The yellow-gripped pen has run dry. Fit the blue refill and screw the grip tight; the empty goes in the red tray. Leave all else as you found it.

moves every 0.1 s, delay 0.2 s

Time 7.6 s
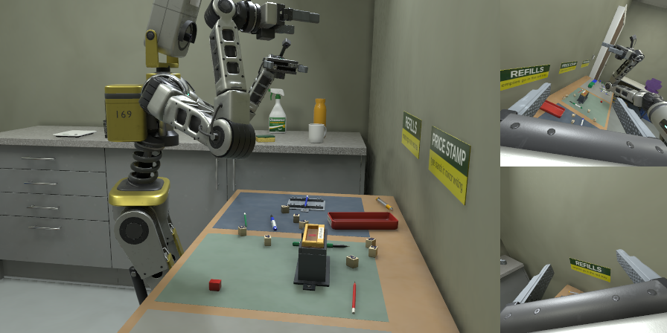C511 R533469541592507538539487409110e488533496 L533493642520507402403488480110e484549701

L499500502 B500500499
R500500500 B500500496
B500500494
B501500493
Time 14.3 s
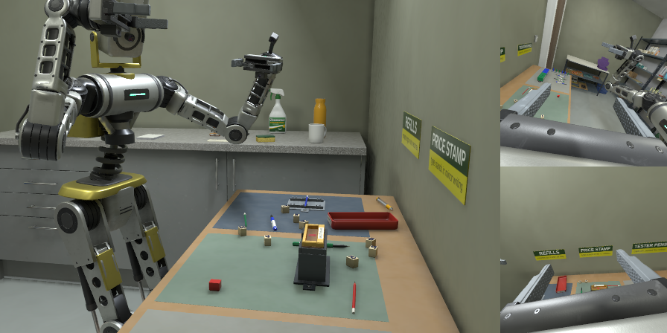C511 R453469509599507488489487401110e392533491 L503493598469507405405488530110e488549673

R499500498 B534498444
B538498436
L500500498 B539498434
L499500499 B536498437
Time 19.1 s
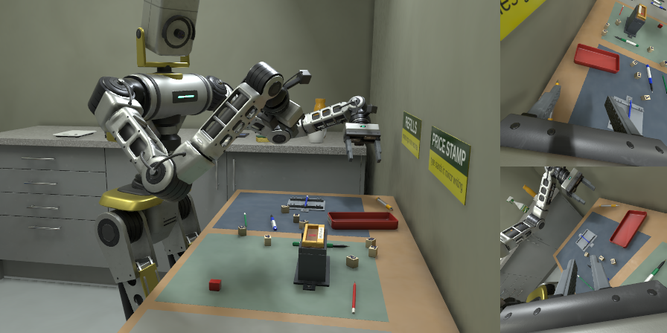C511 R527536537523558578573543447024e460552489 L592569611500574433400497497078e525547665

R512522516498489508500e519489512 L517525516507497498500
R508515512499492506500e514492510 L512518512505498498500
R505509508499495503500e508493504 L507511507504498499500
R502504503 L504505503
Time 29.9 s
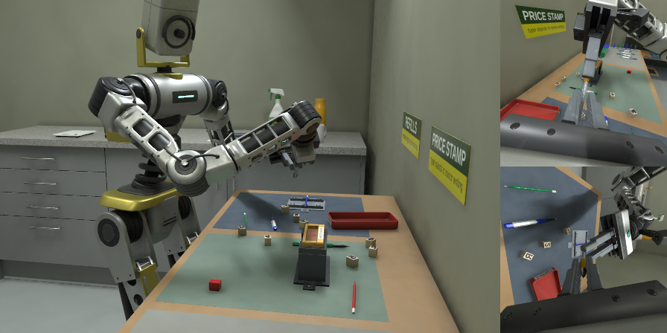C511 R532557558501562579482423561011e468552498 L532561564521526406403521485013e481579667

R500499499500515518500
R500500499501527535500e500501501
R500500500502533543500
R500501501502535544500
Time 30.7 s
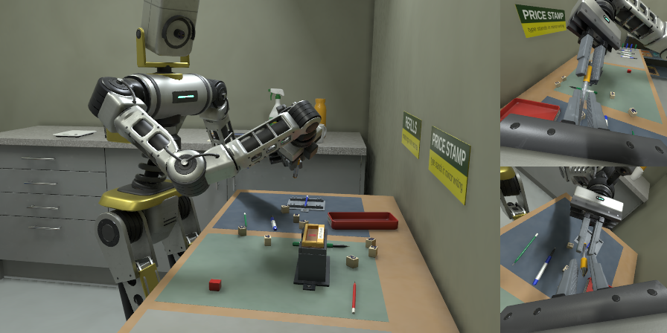C511 R532556558501562579583456533021e468552498 L532561564521527406403521484013e481579667

R500500500501534544500
R500501501501535544500
R500500500501535544500
R500500500502535544500
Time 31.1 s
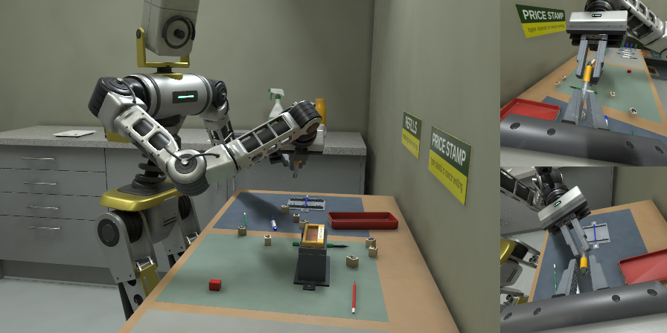C511 R532557558501562579597519484021e468551497 L532561564521527406403520485013e481579667

R500500500502535544500
R500500500502535544500
R500500500501534544500e500500501
R500500501501534544500
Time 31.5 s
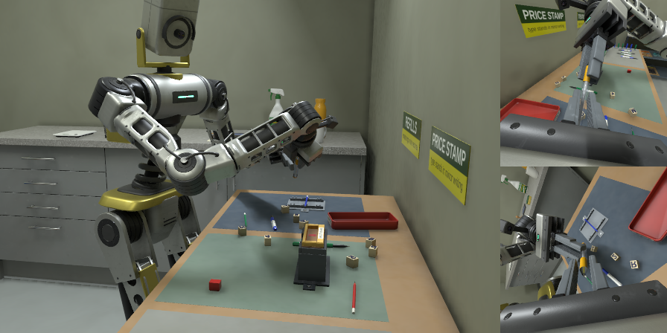C511 R532557558501562579547569445021e468551496 L532561564521527406403521485013e481579667

R500500501502535545500
R500500500502535544500
R500500500501535544500
R500500500501534544500
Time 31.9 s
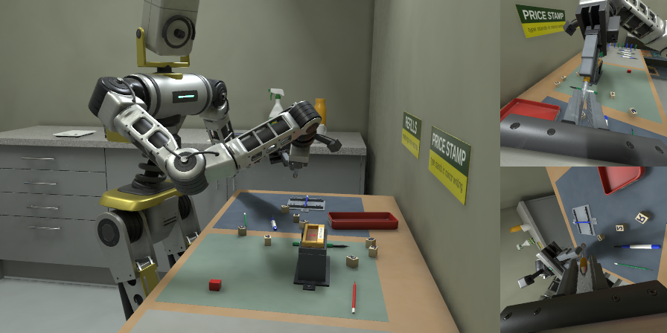C511 R532557558501561579466574442021e468550496 L532561564521527406403521485013e481579667

R500500500502535544500
R500501500502535544500e500501500
R500500500502534545500
R500500501501530539479
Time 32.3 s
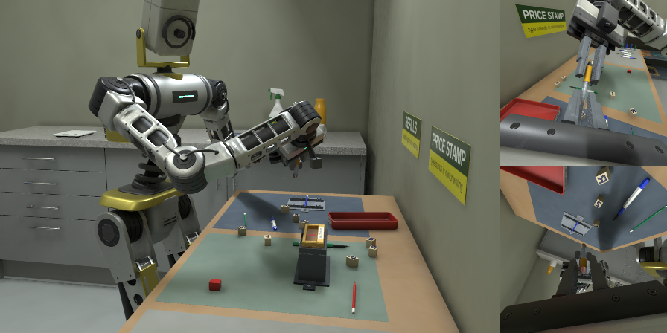C511 R532557558501562579408531477021e468550495 L532561564521527406403520485013e481579667

R500500500500506508500
R499500500499480475500
R500500500499468459500
R500500500499465456500
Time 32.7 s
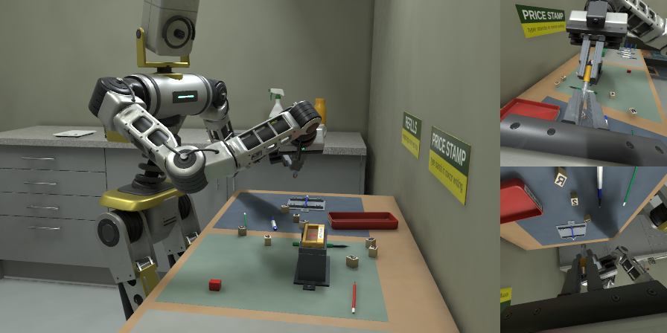C511 R532557558501562579402517487011e468549495 L532561564521527406403520485013e481579667

R500500499498465456500
R500500499498465456500
R499500499498465456500
R499500499499465456500e500504504
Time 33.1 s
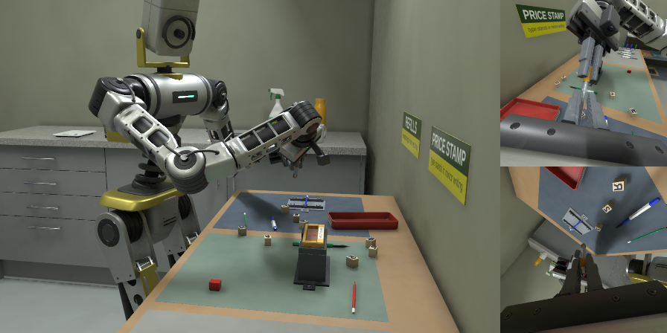C511 R532557558501562579450568447011e468550496 L532561564521527406403520484013e481579667

R500500499499465456500
R500500499498465456500
R500499499498465456500
R499499499498465456500
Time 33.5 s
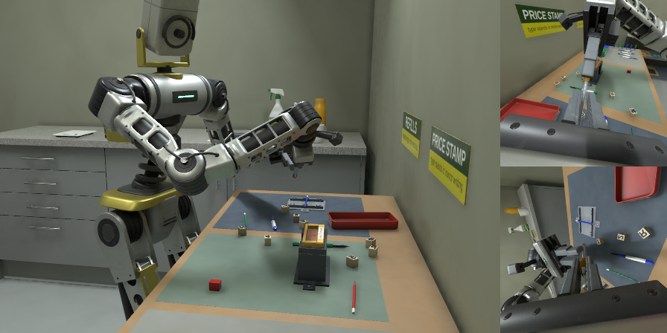C511 R532557558501561579531575441011e468551497 L532561564521527406403520484013e481579667

R500499499498465456500
R500499499498465456500
R500500499498465456500
R499500499498465456500
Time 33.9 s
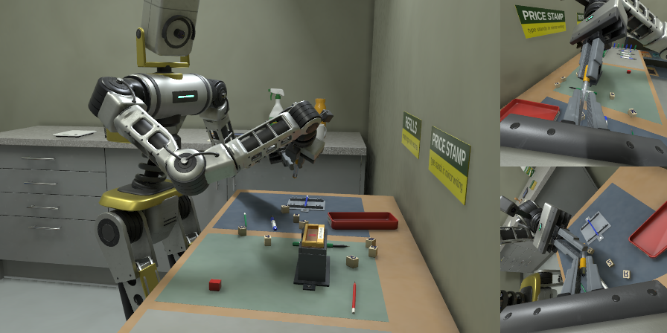C511 R532557558501562579595524480011e468551497 L532561564521526406403520484013e481579667

R499499499498465456500
R500499499498465456500e500502503
R500499499499465456500
R500499498499465456500
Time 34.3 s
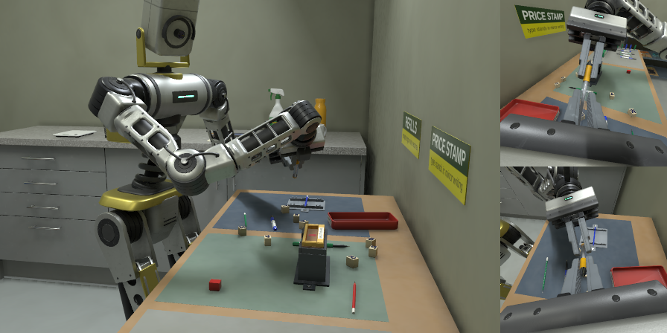C511 R532556558501562579592468524011e468552498 L532561564520526406403520485013e481579667

R500499498498466456500
R500499498498466456500
R500499498498465455500
R500499498499467458500
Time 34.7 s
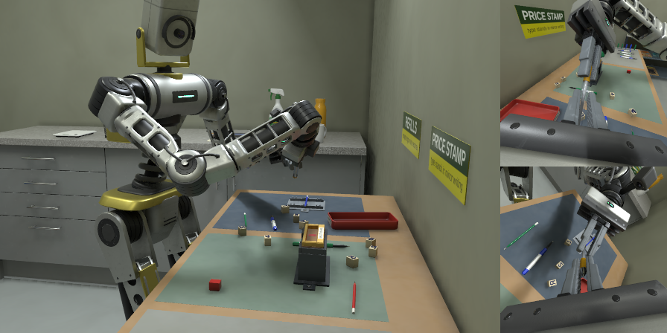C511 R532556558501562579532425558011e468552498 L532561564520526406403521485013e481579667

R500499498499480474500
R500499498499493491500
hold
R500499498500500500500
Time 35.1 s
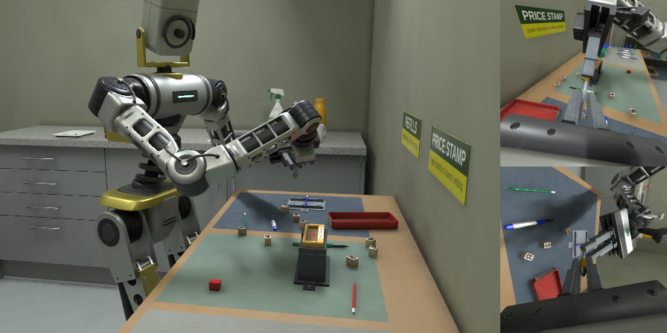C511 R532556557501562579482423561011e468552498 L532561564520526406403521485013e481579667

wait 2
R500499499501515519510
R500499499501529537500e500501501
R500500500501534544500
R500500501501535544500
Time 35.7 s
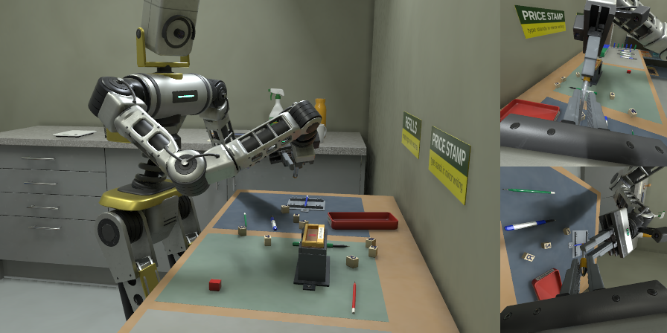C511 R532556557501561579505421561021e468552498 L533561564521527406403521484013e481579667

R500500500502535544500
R500500500502535544500
R500501500502535545500
R500500500502535544500
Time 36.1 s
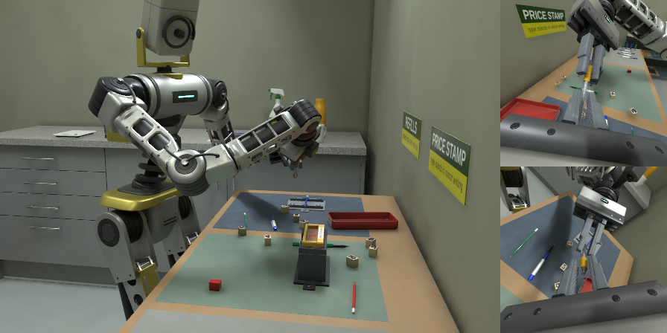C511 R532556557501562579577449539021e468552498 L532561564521527406403521484013e481579667

R500500500501534544500e500501501
R500500500501534544500
R500500501502535544500
R500500500502535544500
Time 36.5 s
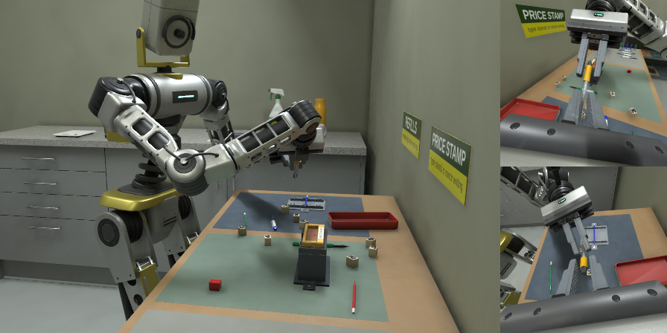C511 R532556557501562579599511491021e468551497 L532561564521527406403520485013e481579667

R500500500502535545500
R500500500501535545500
R500500500501534544500
R500500501502534544500e500500501
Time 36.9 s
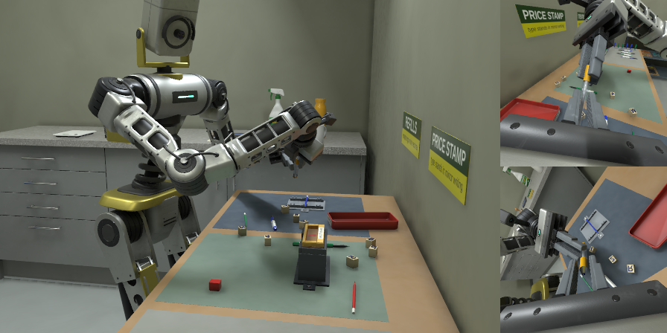C511 R532556557501562579555565448021e468551496 L532561564521527406403521485013e481579667

R500501501502535544500
R500501501501535544500
R500500500501534544500
R500500500502534544500
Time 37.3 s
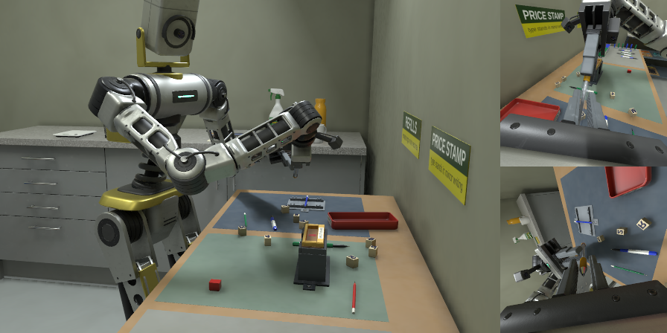C511 R532557558501562579476577440021e468550496 L532561564521527406403521484013e481579667

R500500500502535544500
R500500500501535545500e500500500
R500500500501535545500
R500500500501530538479
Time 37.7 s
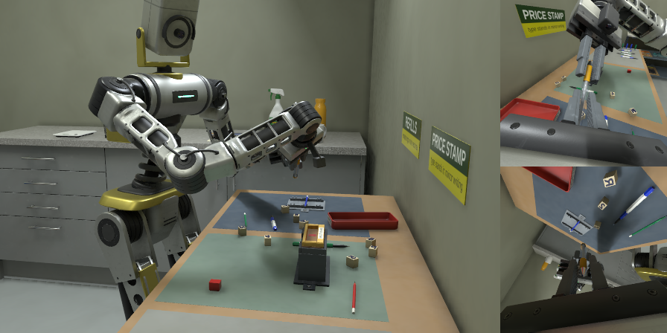C511 R532557558501562579412538472021e468549495 L532561564521527406403520485013e481579667

R500500500500506507500
R499500500499480475500
R500500500499468459500
R500500500499465456500
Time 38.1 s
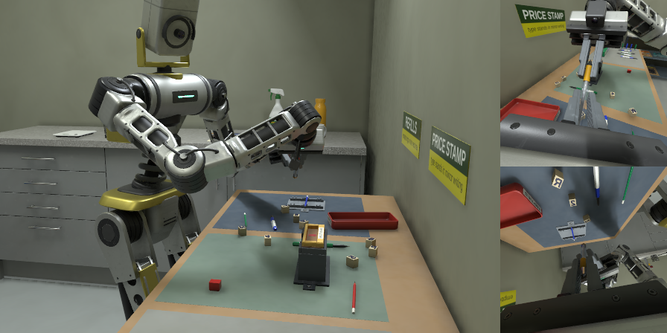C511 R532557558501562578401510494011e468549495 L532561564521527406403521485013e481579667

R500500499498465456500
R500499499498465456500
R500500499499465456500
R500500499499465456500e500504504
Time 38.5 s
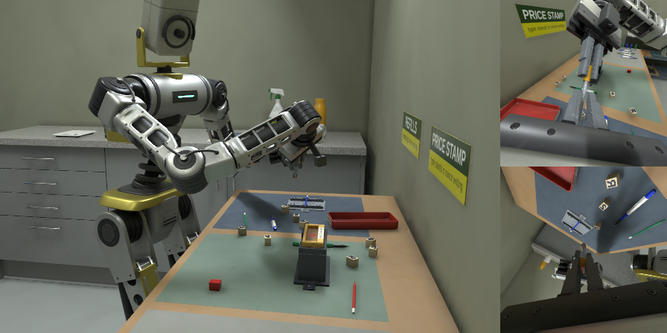C511 R532556558501562579441564450011e468550495 L532561564521527406403520484013e481579667

R499500499498465456500
R499499499498465456500
R500499499498465456500
R500499499498465456500
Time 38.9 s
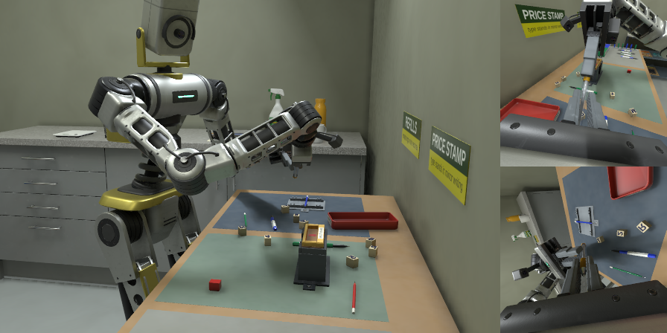C511 R532556557501562579521577440011e468551497 L532561564521527406403520485013e481579667

R500499499499465456500
R500499499499465456500
R500499499499466456500
R500499499498466456500
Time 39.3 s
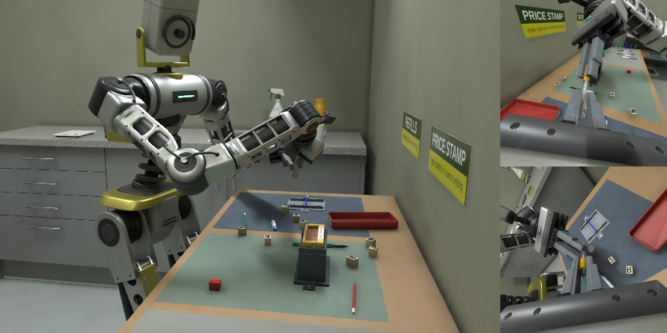C511 R532556557501562579586539469011e468551497 L532561564521527406403520485013e481579667

R500499499498465456500e500502503
R500499499499465456500
R500499498499465456500
R499499498498465456500
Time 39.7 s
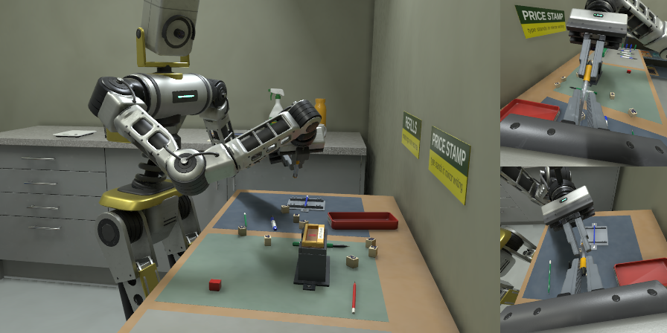C511 R532556557501562579595476518011e468552498 L532561564521527406403521485013e481579667

R500499498498465456500
R500499498499465456500
R500499498499465456500
R499499498498468459500
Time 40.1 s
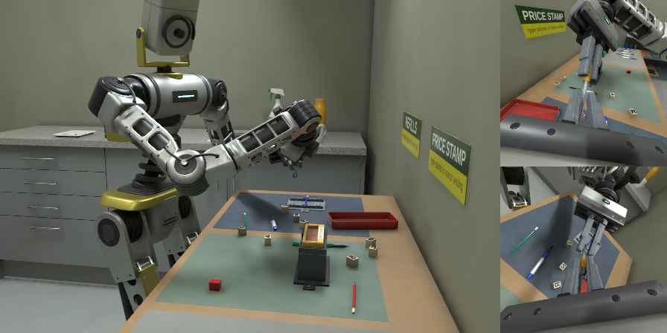C511 R532556557501562579542428556011e468552498 L532561564521526406403520484013e481579667

R499498498499479474500
R500499498499492490500
hold
hold
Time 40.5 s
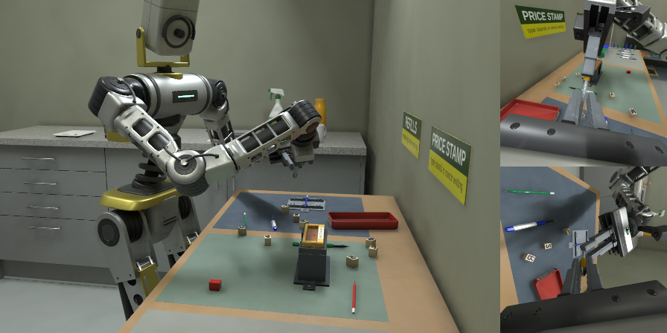C511 R532556557501561579482422561011e468552498 L532561564521526406403520485013e481579667

R500499499501515519510e501501502
R500499499501529537500
R500499499501534544500
R500500500501535545500
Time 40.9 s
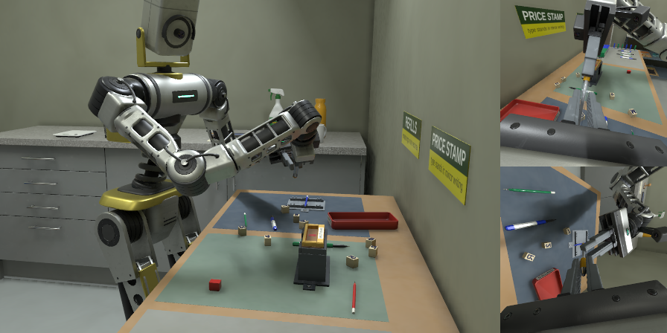C511 R532556557501561579504421561021e468552498 L532561564521527406403520484013e481579667

R500501500502535545500
R500500500502535544500
R500500500502535544500
R499500501501534544500e500501501
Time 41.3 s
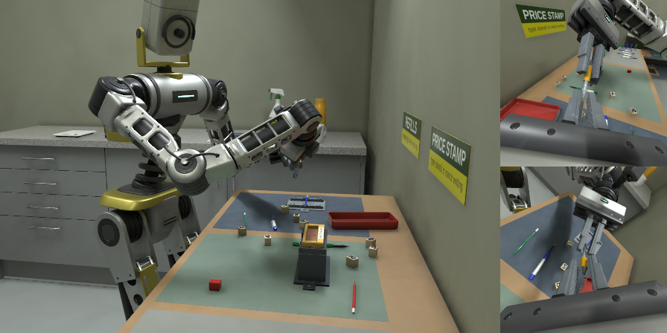C511 R532556557501562579577450539021e468551497 L532561564521527406403520484013e481579667

R500500501501534544500
R500500501502535544500
R500500500502535544500
R500500499501535544500
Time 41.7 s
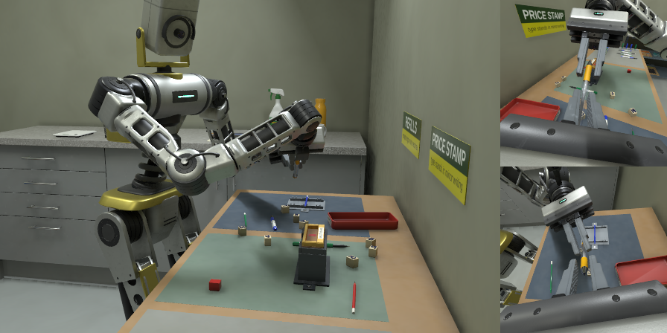C511 R532556557501562579599511491021e468551497 L532561564521527406403520484013e481579667

R500500500501535544500
R500500501502535544500
R500500500502535544500e500501501
R500500500502534545500
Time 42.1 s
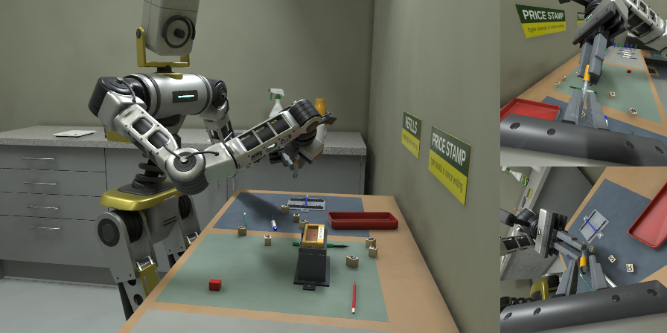C511 R532556557501562579556565448021e468550496 L532561564521527406403521485013e481579667

R500501501502534545500
R500500501501535544500
R500500500501535544500
R500500500502534544500
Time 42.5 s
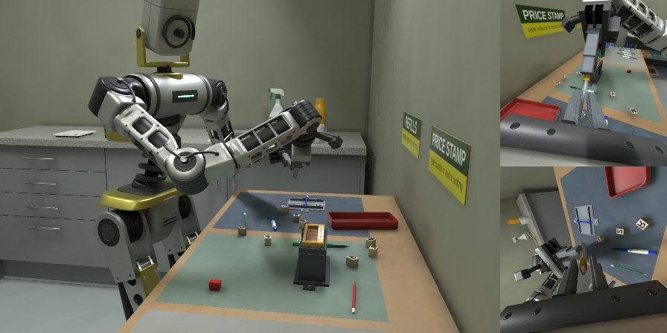C511 R532556557501562579476577440021e468550496 L532561564521527406403521484013e481579667

R500501500502535544500
R500500500501535544500e500500499
R500500500501534545500
R500500500502530539479
